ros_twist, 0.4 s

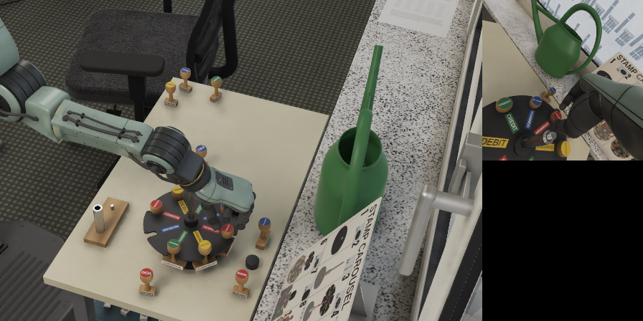R 691 91 844, 0 0 -100, 84 55 0, 15, tips 19 32 149, 21 78 151, 8 54 76, -14 52 67. Camera 1156 -827 2032, -31 64 -70, 88 47 4

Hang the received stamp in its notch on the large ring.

twist: {linear: {x: 0.056, y: 0.111, z: 0.020}, angular: {x: 0.00, y: -0.01, z: 0.32}}
gripper: {position: 0.026}
thumb: {thumb_x: 0.000, thumb_y: -0.015, thumb_z: 0.000}
index: {index_x: 0.000, index_y: 0.018, index_z: -0.002}
middle: {middle_x: 0.000, middle_y: -0.001, middle_z: 0.026}
ring: {ring_x: 0.001, ring_y: -0.008, ring_z: 0.029}
